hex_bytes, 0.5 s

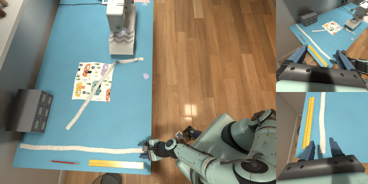R 1 833 -56, -63 77 -9, -14 0 99, 49. L -52 528 -199, -52 59 62, 78 5 62, 94. Camera 1646, -2 95 32, 100 2 0

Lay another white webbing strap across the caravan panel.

7097CF9FA8008008008A0801801801800800800000
